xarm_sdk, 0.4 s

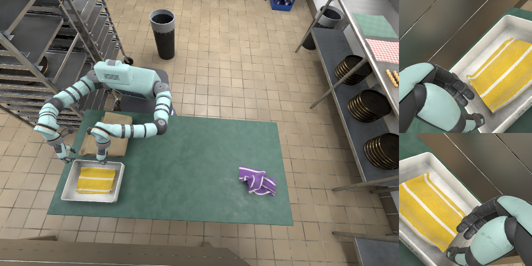R 680 -118 183, -16 8 -98, 96 23 -14, 22, tips 13 22 104, 18 56 105, 3 57 105. L 654 48 183, -13 -13 -98, -99 -6 14, 22, tips 13 -22 105, 18 -57 105, 4 -56 106. Base. Camera 864 546 1147, -43 -2 -90, -18 98 7
right.set_servo_cartesian([680.3, -118.4, 182.8, -172.1, -6.6, 102.7])
right.set_gripper_position(236)
right.move_thumb(12.9, 21.7, 104.4)
right.move_index(17.9, 56.5, 105.3)
right.move_middle(3.1, 56.9, 105.1)
left.set_servo_cartesian([654.1, 48.5, 183.0, 172.1, -7.1, -85.6])
left.set_gripper_position(230)
left.move_thumb(12.8, -22.2, 104.7)
left.move_index(17.8, -56.7, 105.3)
left.move_middle(3.6, -56.5, 105.5)
base.move(0.0, 0.0, 0.0)

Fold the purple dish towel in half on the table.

right.set_servo_cartesian([679.8, -118.1, 190.9, -172.0, -6.6, 102.7])
right.set_gripper_position(238)
right.move_thumb(13.0, 21.8, 104.4)
right.move_index(17.9, 56.4, 105.4)
left.set_servo_cartesian([654.2, 47.8, 190.2, 172.1, -7.1, -85.6])
left.set_gripper_position(233)
left.move_thumb(12.8, -22.3, 104.7)
left.move_index(17.9, -56.7, 105.3)
left.move_middle(3.4, -57.2, 105.7)
base.move(0.0, 0.1, 0.0)
